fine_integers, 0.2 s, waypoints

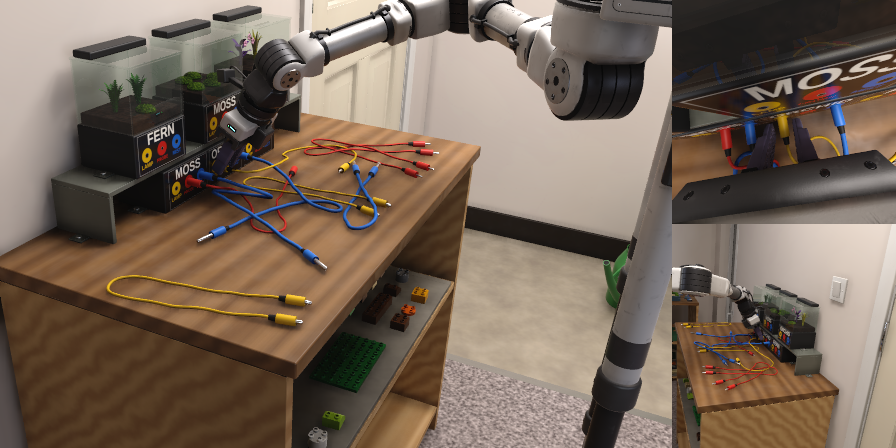R 829 8 45, 50 -1 -87, -1 -100 1, 25. Camera 166 1032 525, 35 -83 -44, -91 -42 5
82878,793,4510,30290,-58,8050,2466

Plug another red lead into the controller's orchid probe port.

82010,575,5611,30284,-70,8025,2466
